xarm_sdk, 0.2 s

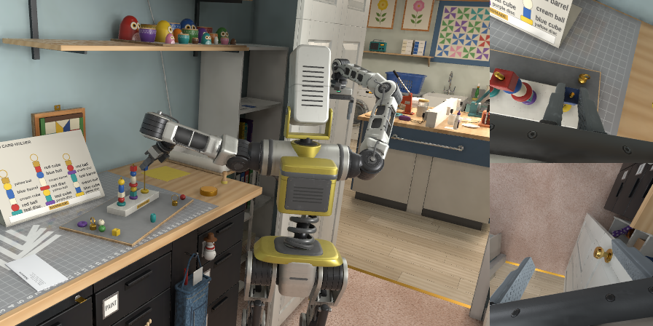R 471 -173 394, 0 0 -100, 0 100 0, 110. L 328 608 155, 22 63 -74, 94 -34 -1, 19. Base. Camera -1425 215 719, 96 -1 -29, 1 -100 7
right.set_servo_cartesian([470.7, -172.7, 393.9, 179.9, 0.0, 180.0])
right.set_gripper_position(850)
left.set_servo_cartesian([328.3, 607.9, 155.0, -179.6, -41.9, 70.0])
left.set_gripper_position(148)
base.move(0.0, 0.0, 0.0)

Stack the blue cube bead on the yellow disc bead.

right.set_servo_cartesian([470.8, -172.4, 393.9, 180.0, 0.0, 180.0])
left.set_servo_cartesian([328.3, 607.9, 103.0, -179.7, -41.9, 69.9])
left.set_gripper_position(3)
